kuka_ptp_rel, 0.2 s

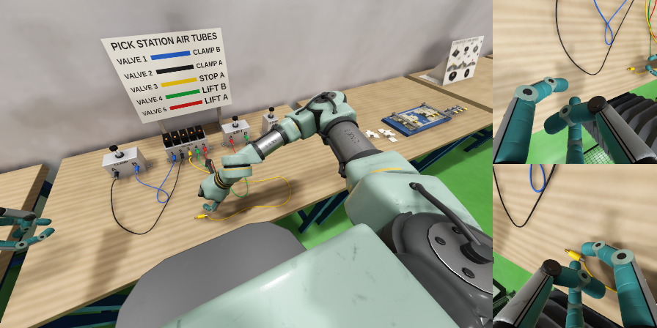R joints 84 31 -112 125 -146 54 28, 413 3 70, 22 49 -84, -33 -78 -54, 28, tips 0 28 102, 17 9 147, -16 10 147. L joints 100 82 -105 103 -88 74 -71, 444 394 176, 21 -46 -86, 36 -78 50, 28, tips 0 -28 103, 17 -9 146, -16 -9 146. Torso joints 430. Base. Head -23 50. Camera 96 -28 611, 59 -25 -77, -39 -92 0

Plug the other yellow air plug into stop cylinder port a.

R: PTP_REL {A1 -0.64, A2 -0.39, A3 -2.27, A4 -1.01, A5 2.63, A6 -4.85, A7 -5.69}
R: GRIP(28.7)
